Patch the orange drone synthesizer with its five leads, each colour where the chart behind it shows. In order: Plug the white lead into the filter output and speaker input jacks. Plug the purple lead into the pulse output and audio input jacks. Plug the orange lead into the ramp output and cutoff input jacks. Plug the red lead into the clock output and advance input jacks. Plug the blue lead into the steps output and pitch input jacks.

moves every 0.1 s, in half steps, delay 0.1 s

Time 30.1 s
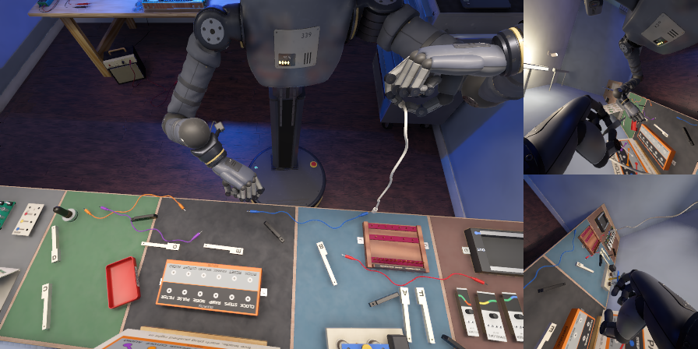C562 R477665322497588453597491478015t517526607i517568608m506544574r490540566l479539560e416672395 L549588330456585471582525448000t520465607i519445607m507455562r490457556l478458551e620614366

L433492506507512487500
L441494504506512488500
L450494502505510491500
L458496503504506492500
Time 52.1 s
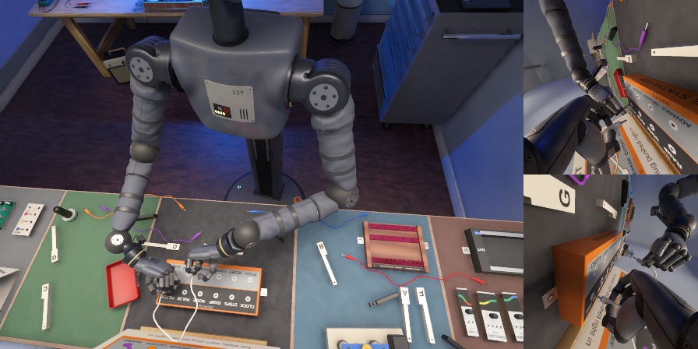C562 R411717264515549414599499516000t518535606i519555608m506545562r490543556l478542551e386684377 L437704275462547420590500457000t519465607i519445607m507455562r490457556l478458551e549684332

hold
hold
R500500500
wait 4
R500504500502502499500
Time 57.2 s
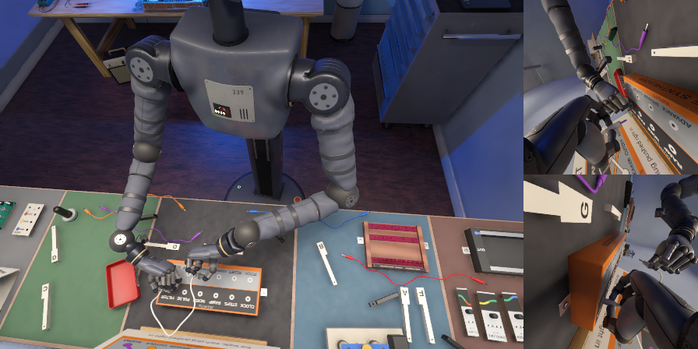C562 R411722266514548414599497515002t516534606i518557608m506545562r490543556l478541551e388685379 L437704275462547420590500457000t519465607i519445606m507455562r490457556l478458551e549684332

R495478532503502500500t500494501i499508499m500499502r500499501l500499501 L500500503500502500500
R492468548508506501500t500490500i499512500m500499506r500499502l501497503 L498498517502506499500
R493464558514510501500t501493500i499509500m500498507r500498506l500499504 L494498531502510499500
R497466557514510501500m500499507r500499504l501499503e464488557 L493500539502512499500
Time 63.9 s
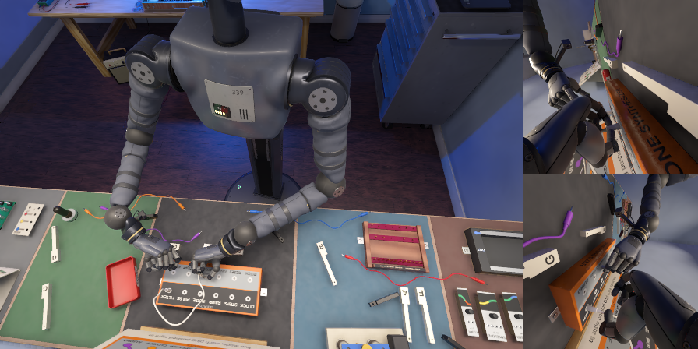C562 R409712281506558419600498506015t517525606i517568608m506543574r490541565l479539559e379683394 L436722277469548418594503466000t517464606i519445607m507455562r490457556l478458551e543690344

hold
hold
hold
R501490504503502500500 L501502502
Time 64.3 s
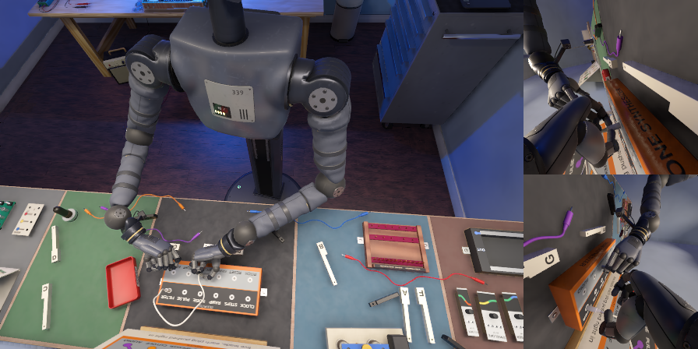C562 R409711281506558419600498506015t517525606i517568608m506543574r490541565l479539559e379683394 L436722277469548418594503466000t518464606i519445607m507455562r490457556l478458551e543690344

R501476507506504498500 L501504502t503485493i504515489
R499464511509508498500 Lt501495498i501506497
R497458513510510497500 L503502500t500501500i500499500
R497458513510510497500 Lt500502500i500498500
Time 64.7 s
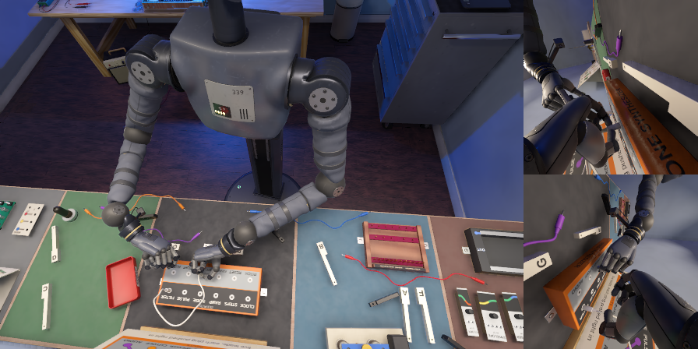C562 R409707282504561421600497503015t517525606i517568608m506543574r490541565l479539559e377682395 L436722277469548418594503466000t518464607i519445607m507455562r490457556l478458551e543690344

R499458511510510497500 L501500502t500500499i500500499
R499460511510510497500 L510486518t500501500i500499500
R499462511512510496500 L519468536t500506500i499493500m500500501r500500501l500500501e520506538
R502462512512510496500 L535450546506498501500t500509500i499488500m500501505r500502504l500501504e529506549
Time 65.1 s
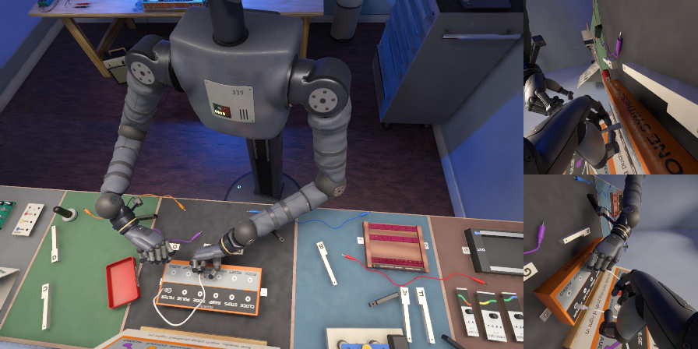C562 R408698285500567426600494495015t517525606i517568608m506543574r490541565l479539559e373679396 L437721279469548418594503466003t517466607i519442607m507455562r490457556l478458551e544690345

R500462513513510497500 L548436546513494500500t500506500i499491501m500501506r500501503l500501503e535502543
R499464511512510498500 L558430527519490498500m500500506r500502506l501502505
R499464508510510497500 L563428505522490498500m500500506l500500503
R498466507512510496500 L567428487523488497500m500500505r500500504l500500503
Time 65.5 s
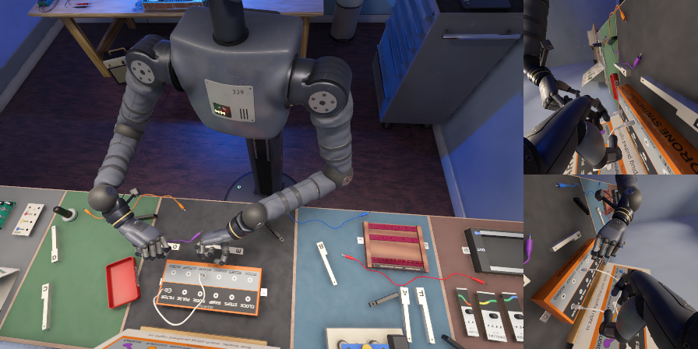C562 R408690288496574433599493487015t517525606i517568608m506543574r490541565l479539559e371677394 L447709288472555421595505470015t517474607i517432608m507456568r490459560l478460555e551691354

R498464507512510496500 L568428476524488498500m500501504r500500502l500500502
R499464508510510497500 L567430471526488497500r500500502
R499464511510512497500 L567430469526486497500r500500502e522476454
R499462511513512497500 L567430469526486497500r500500502l501500501e519474454
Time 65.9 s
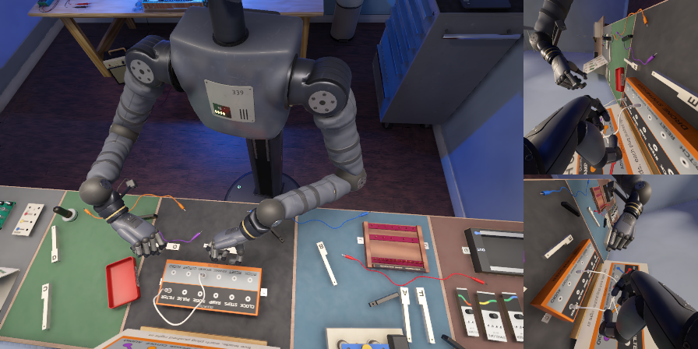C562 R408683290494579439597491478015t517525606i517568608m506543574r490541565l479539559e369675392 L461694284480569431597508479015t517474607i517432608m507457574r490459564l478460558e559686347

R499460511513510497500 L566430470524488498500e522470448
R499460511512510496500 L566430470524488498500e524466447
R499458511510510497500 L566432470523488497500l500501501e522464448
R499462511509508498500 L559440475519490498500
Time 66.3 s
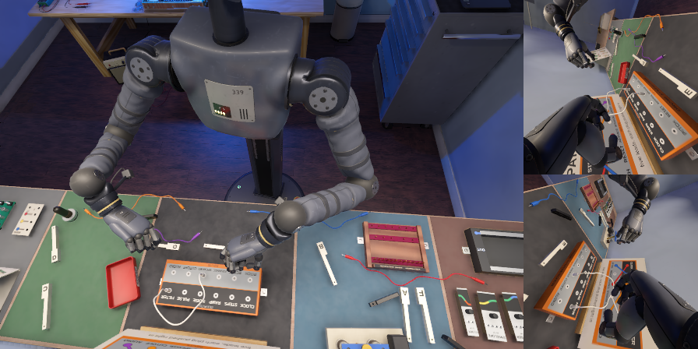C562 R407675293491585447595491470015t517525606i517568608m506543574r490541565l479539559e367673388 L476679278487581443599509490015t517474607i517432608m507457574r490459566l479460559e564680336

R498468510507506497500 L550450480514494499500
R498476507506504498500 L534464485510496500500
R499484506 L522478490
R500494503502502499500 L511490494503498500500
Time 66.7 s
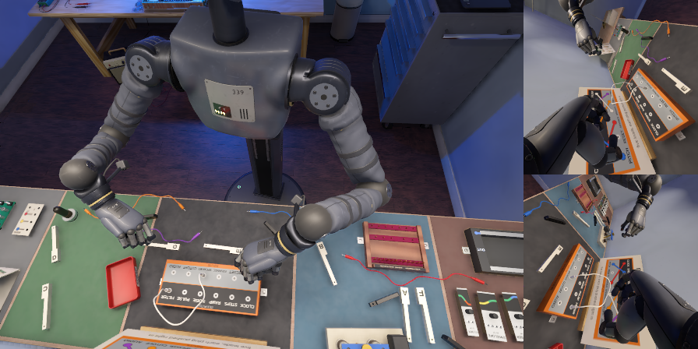C562 R407668295490588453593491464015t517525606i517568608m506543574r490541565l479539559e365670384 L487668274490587452600509496015t517474607i517432608m507457574r490460566l479461560e568673329

R498496501e505504496 L505494496502498499500
R500498500500500500500 L502496499
hold
hold
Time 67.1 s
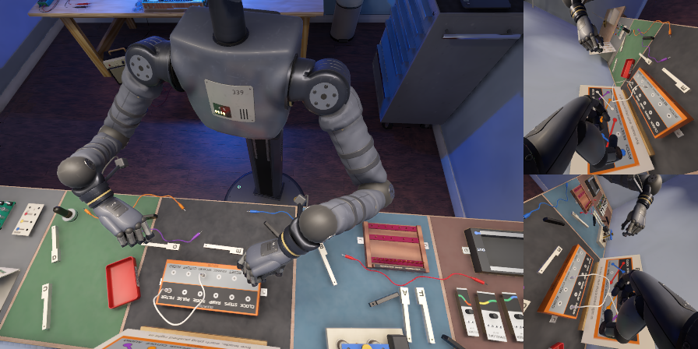C562 R407667295490588453593491463015t517525606i517568608m506543574r490541565l479539559e365670384 L489667273491588453600509498015t517474607i517432608m507457574r490460566l479461560e569672327

hold
R505522509506504498500t500502500i500498499
R512546518513508494500t500508498i501492497m500500498r500500499l500500499
R519566526518514490500t500503499i501497499m500501500r500500501l501500500
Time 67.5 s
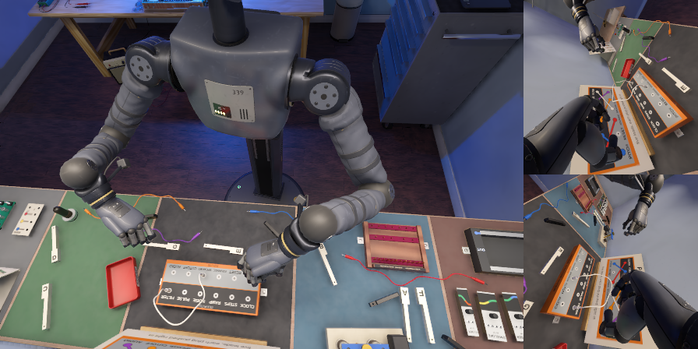C562 R408670297490589456592491462013t517526606i517567608m506543574r490541565l479539559e365671384 L489667273491588453600509497015t517474607i517432608m507457574r490460566l479461560e569672327

R518574529521518488500t500508497i501492497m500500498r500500498l500500498
R518576529526518487500t500498501i499503501m500500501r500500501l500500501
R519572526527518486500i499503502l500500501e527524527
R517570525527518486500e529524523
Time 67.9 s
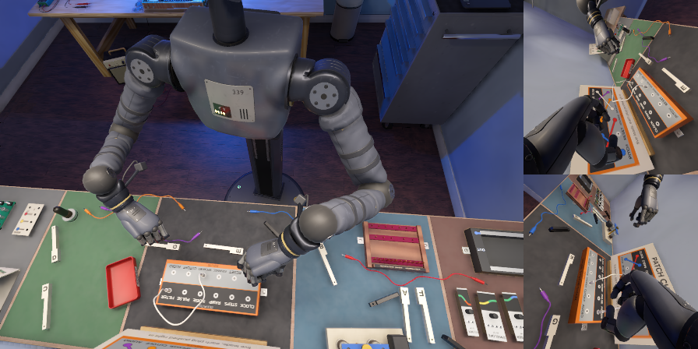C562 R412686303494596473585491449006t517532605i518563606m506543573r490540565l478539559e369676392 L489667273491588453600509497015t517474607i517432608m507457574r490460566l479461560e569672327

R516570523526518487500e527522524
R515570524527518489500
R516570526526520487500
R516576526526520487500
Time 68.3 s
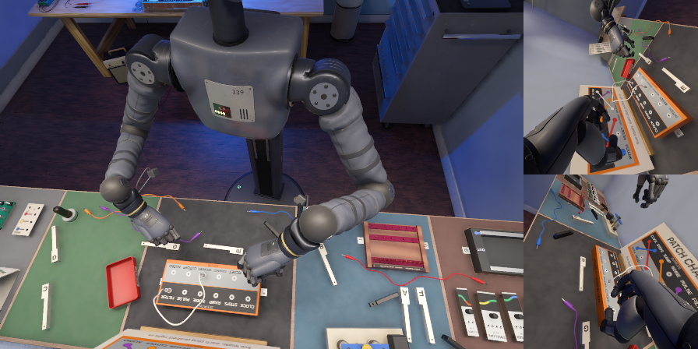C562 R416701309502600493577494436011t517529606i517565608m506543574r490541566l479539560e375680397 L489667273491588453600509497015t517474607i517432608m507457574r490460566l479461560e569672327

R515582524526518487500
R511580517520514489500
R506570511513510494500
R504550505507504497500
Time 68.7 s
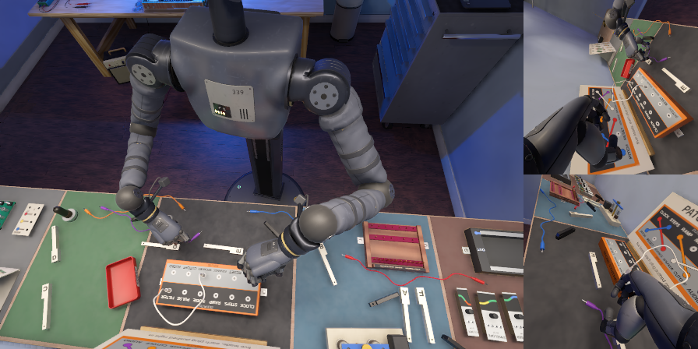C562 R419718314511599509568499427011t517529606i517565608m506543574r490541566l479539560e380684402 L489667273491588453600509497015t517474607i517432608m507457574r490460566l479461560e569672327

R503532503e515508506
R501518502
R500508500
R500502500
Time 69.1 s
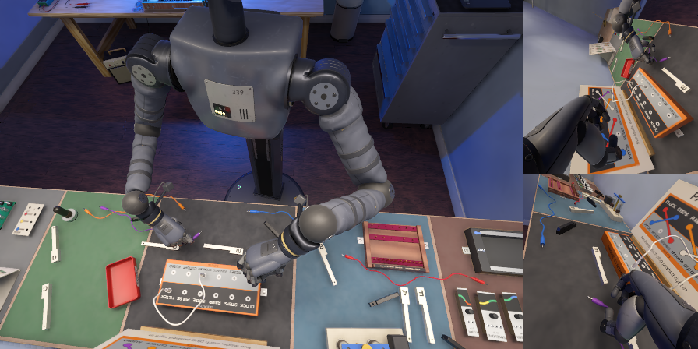C562 R419725315512599511567500426011t517529606i517565608m506543574r490541566l479539560e383685403 L489667273491588453600509497015t517474607i517432608m507457574r490460566l479461560e569672327

hold
R500500500
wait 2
R513530497
R522558495
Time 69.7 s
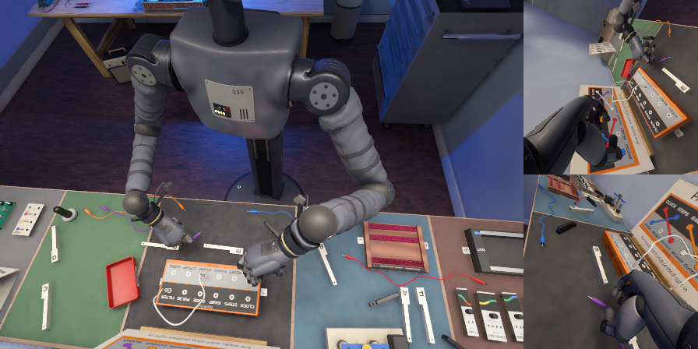C562 R419725315512599510567500426011t517529606i517565608m506543574r490541566l479539560e383685403 L489667273491588453600509497015t517474607i517432608m507457574r490460566l479461560e569672327

R519560498
R507546499
R500532500
R498518501
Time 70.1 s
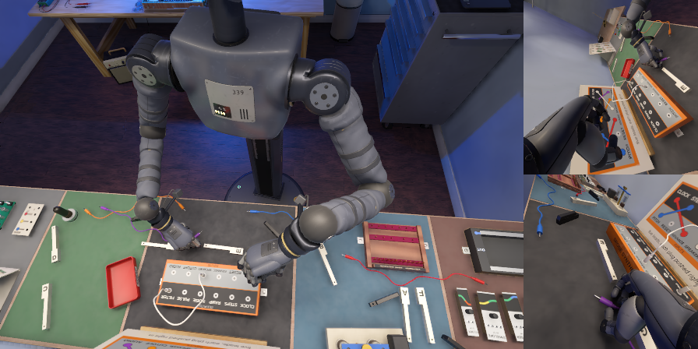C562 R423737314512599511567500426011t517529606i517565608m506543574r490541566l479539560e387687403 L489667273491588453600509497015t517474607i517432608m507457574r490460566l479461560e569672327

R500508500
hold
hold
Rt500504500i500496500
Ri501495500
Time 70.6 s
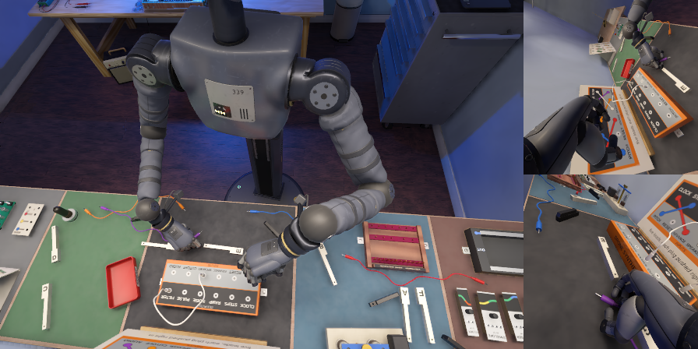C562 R422738314512599510567500426010t517529606i517565608m506543574r490541566l479539560e388687403 L489667273491588453600509497015t517474607i517432608m507457574r490460566l479461560e569672327

Rt500504500
Ri501495500
Rt500502501i500495501
Rt500502501
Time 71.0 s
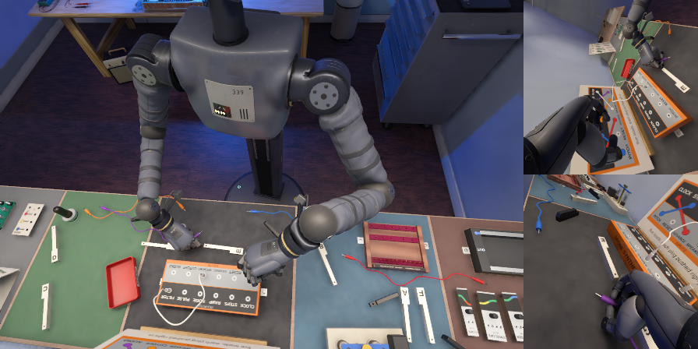C562 R422739314512599511567500426003t518533606i519559607m506543574r490541566l479539560e388687403 L489667273491588453600509497015t517474607i517432608m507457574r490460566l479461560e569672327

Rt500503500i500495500
Rt500499499i500499499
Rt501502499i501497498m500500499r500500499l500500499
Rt501505498i501495497m500500497r500500497l501500497 L500500500
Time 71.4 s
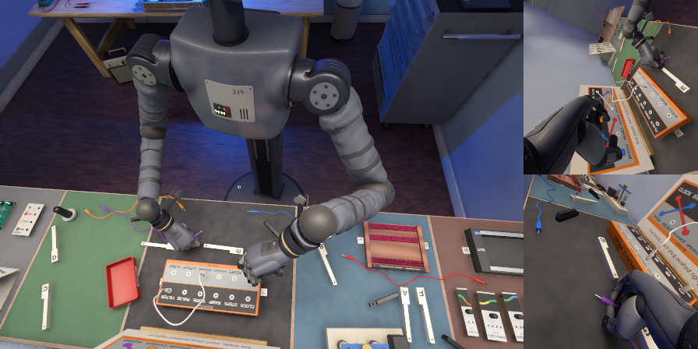C562 R423739314512599510567500426001t517533606i519556608m506543574r490541566l479539560e388687403 L489667273491588453600509497015t517474607i517432608m507457574r490460566l479461560e569672327

Rt501506497i501494497
Rt500506497i501494497m500500497r500500497l501501497
Rt500506498m500500497r500500497l501500497
Rm500500497l500500498
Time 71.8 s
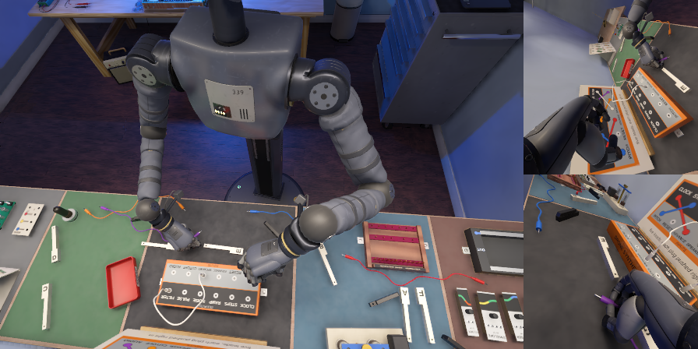C562 R422739314512599511567500426000t518535605i519555607m507543571r490540562l479540556e388687403 L489667273491588453600509497015t517474607i517432608m507457574r490460566l479461560e569672327

Ri501494498m500500497r500500497l500500498
R498500501t501507497i502492497m500500497l500500498
R497494503t501512494i502488493m500500497r500501497l500501498
R494486502m500500497l500501498
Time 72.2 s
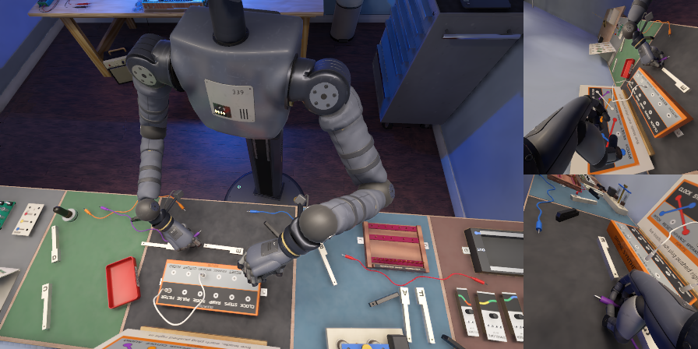C562 R422738314512599511567500426000t518535606i520555608m507544567r490540559l479539553e388687403 L489667273491588453600509497015t517474607i517432608m507457574r490460566l479461560e569672327

R488476502496500498500i501489493r500501498
R483468501495500497500t502508497i499493496m500501498r500501498l500501499
R477462503495498494500t502506498i500494498l500501499
R473456504492498493500i501494497m500501499r499501499
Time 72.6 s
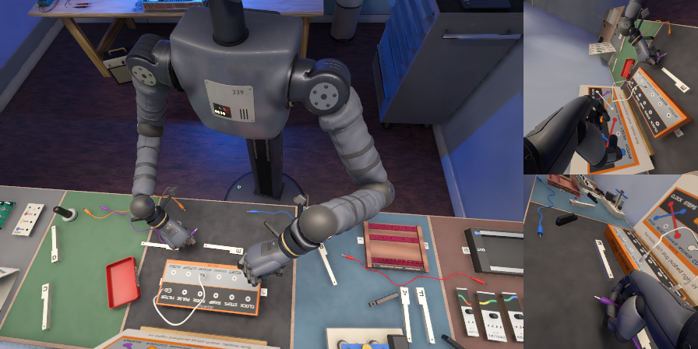C562 R420733314514599508567497426000t517535606i519555608m507544564r490542557l478541552e385686404 L489667273491588453600509497015t517474607i517432608m507457574r490460566l479461560e569672327

R464450506491498492500m500501499r499501499
R458444506490498490500e475484520
R449436508488496489500t501507497i501493496
R444432510484496487500t502508496i502492496
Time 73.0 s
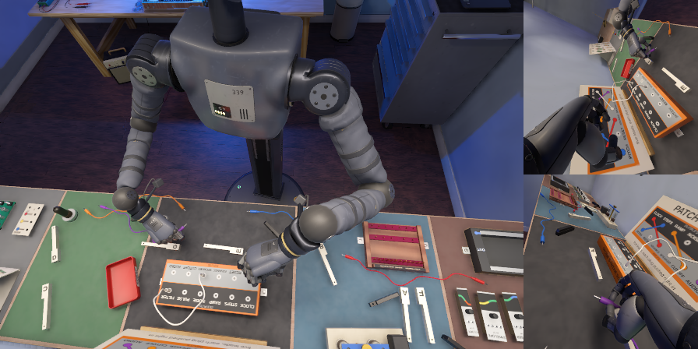C562 R412722315520598501568487428000t517535606i519555608m507545563r490543556l478541551e380683408 L489667273491588453600509497015t517474607i517432608m507457574r490460566l479461560e569672327

R438426509481496487500t502509495i502492495
R431426510480496485500t502510495i502491494
R426426511479496484500t501512494i501489493
R424428511478496482500t502513494e486484514
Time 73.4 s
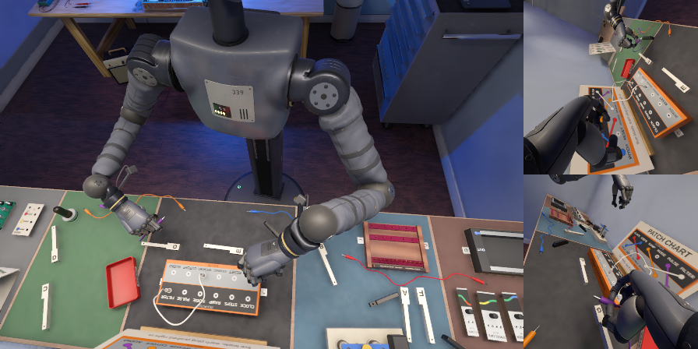C562 R398705317530595488568470433000t518535606i520554608m507545562r490543556l478541551e372677414 L489667273491588453600509497015t517474607i517432608m507457574r490460566l479461560e569672327

R422428512478496482500t502514493i501487492e489488506
R422430512479496484500
R422430512477496485500
R421428510476496486500
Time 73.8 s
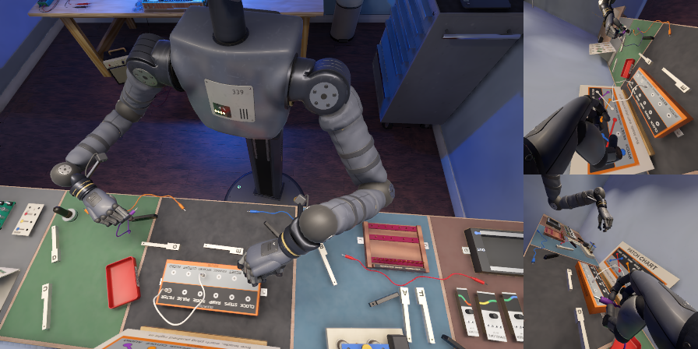C562 R382689319542587473565451442000t517536606i520555608m507545562r490543556l478541551e369674416 L489667273491588453600509497015t517474607i517432608m507457574r490460566l479461560e569672328

R424428511476496486500
R428426510477496488500
R431424510478496489500
R432422509478494492500
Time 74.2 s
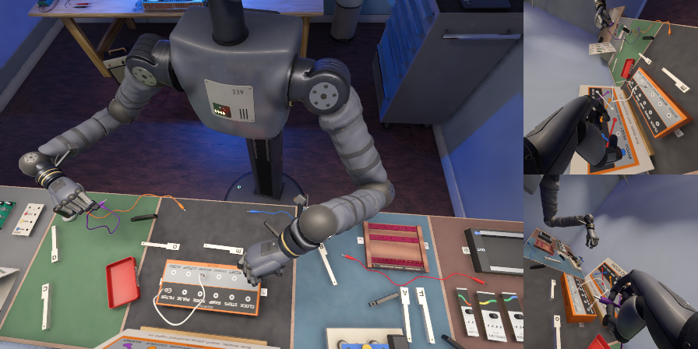C562 R366673321551576460561435454000t517536606i520555608m507545562r490543556l478541551e366671413 L489667273491588453600509497015t517474607i517432608m507457574r490460566l479461560e569672328

R438420509478494492500
R444416507479496494500t503512494i501488493
R451414506481496495500t503510495i501490494
R455410505483496498500t502506497i500494496e467464475
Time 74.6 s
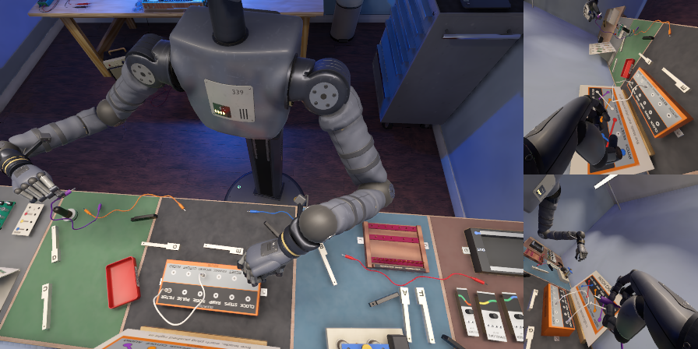C562 R352655322556566450558426468000t518535606i520554608m507545562r490543556l478541551e360666407 L489667273491588453600509497015t517474607i517432608m507457574r490460566l479461560e569672328

R465408505484496500500e467460478
R477406503486496501500e471460477
R490408500485496504500e475464476
R502410496487494506500e477464478
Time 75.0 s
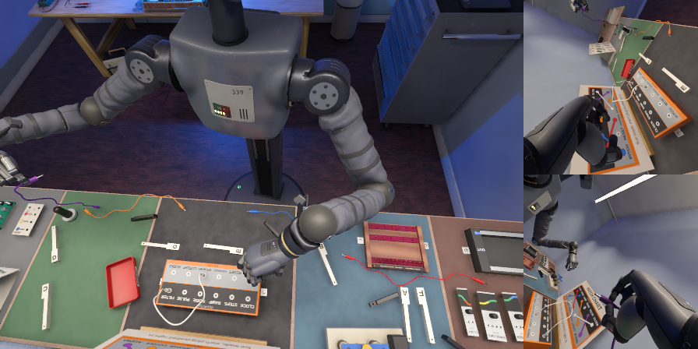C562 R346634323558560444560423478000t519535606i519555608m507545562r490543556l478541551e353658401 L489667273491588453600509497015t517474607i517432608m507457574r490460566l479461560e569672327

R516412495488494507500
R528416493490494510500
R541422490493494511500
R552426488494494512500
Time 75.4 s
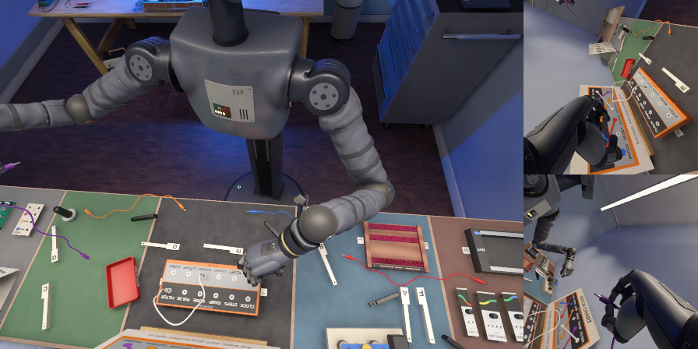C562 R350616322556559442566426487000t519535606i519555608m507545562r490543556l478541551e348650396 L489667273491588453600509497015t517474607i517432608m507457574r490460566l479461560e569672327

R564434484496492514500e488468482
R573440482495492517500t501508496i502493496e488468479
R582448480497492515500t501510495i502491495e490470475
R589454479498490517500t501511494i502490494
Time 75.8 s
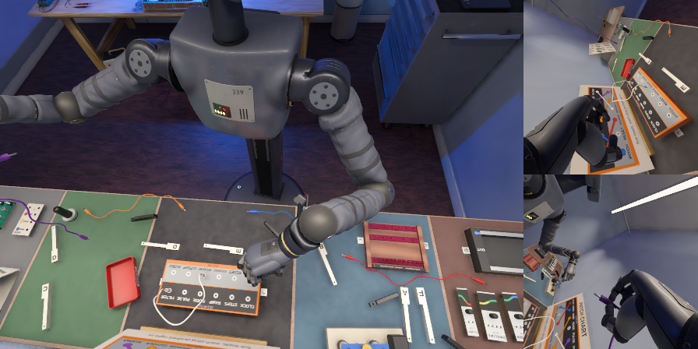C562 R364602318552564444574433493000t519535606i520555608m507545562r490543556l478541551e345643392 L489667273491588453600508498015t517474607i517432608m507457574r490460566l479461560e569672327

R595460477500490518500t501512494i501489493
R599466476501490520500t501513493i501487492
R602472476504490520500t502514492i501487491
R604476475504490520500
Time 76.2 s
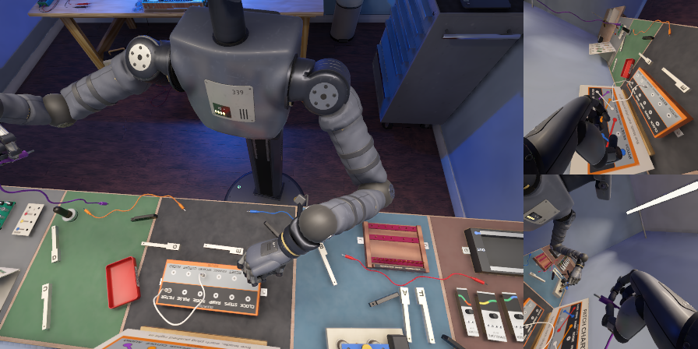C562 R384594313546572448584445499000t518535606i519554608m507545562r490543556l478541551e344636383 L489667273491588453600508498015t517474607i517432608m507457574r490460566l479461560e569672327

R605478474504488520500t502514493i503487492
R605480474505488519500
R605484474506488521500
R605486474506488521500
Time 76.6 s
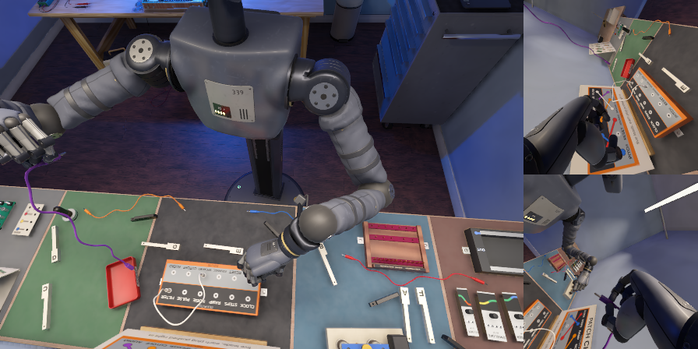C562 R406590308539581455591459504000t519536606i519555608m507545562r490543556l478541551e347628366 L489667273491588453600508498015t517474607i517432608m507457574r490460566l479461560e569672327

R601486475507490518500e539450424
R595488477505490516500
R585490480504490515500
R576492482506492513500t501512494i503489493
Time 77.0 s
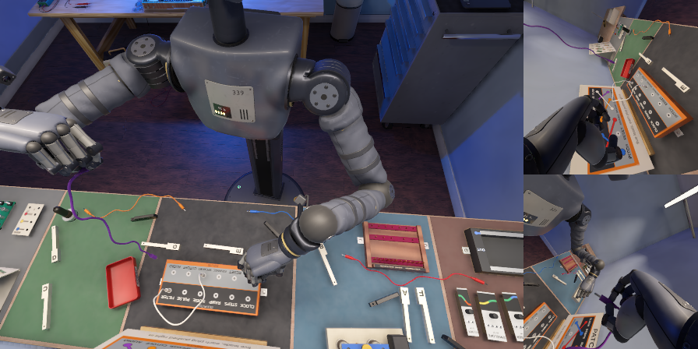C562 R427588303530588462595472511000t519536606i519555608m507545562r490543556l478541551e356617348 L489667273491588453600509498015t517474607i517432608m507457574r490460566l479461560e569672327

R565494485504494512500t500507496i502492495
R557496487503494510500t500506497i502494496
R548496489503494507500i501494496
R539496491502496506500
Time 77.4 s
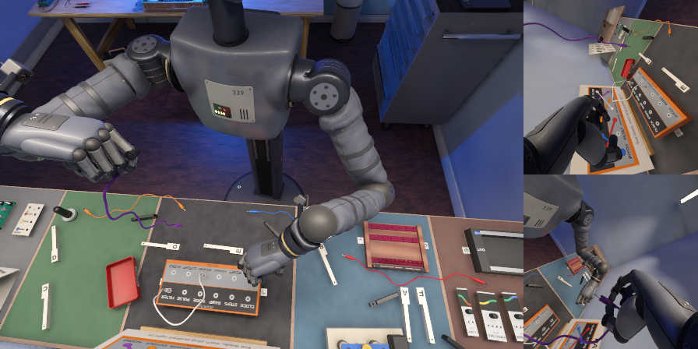C562 R441587300524591467597480514000t519535606i520555608m507545562r490543556l478541551e366609338 L489667273491588453600509497015t517474607i517432608m507457574r490460566l479461560e569672327

R529498494
R520498496501498502500
R512498498
R506498498
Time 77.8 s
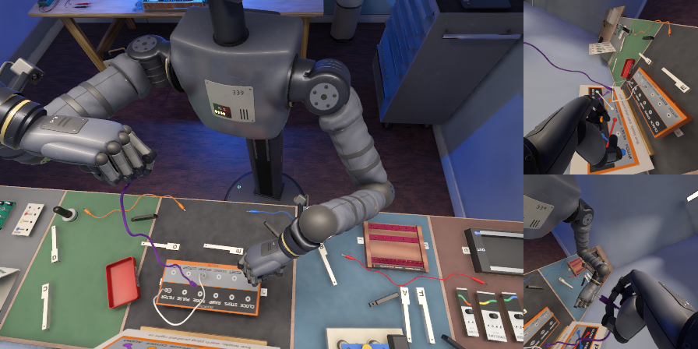C562 R447587299522593469597482516000t518535606i519555608m507545562r490543556l478541551e371606333 L489667273491588453600509497015t517474607i517432608m507457574r490460566l479461560e569672327

R502500499
hold
hold
hold
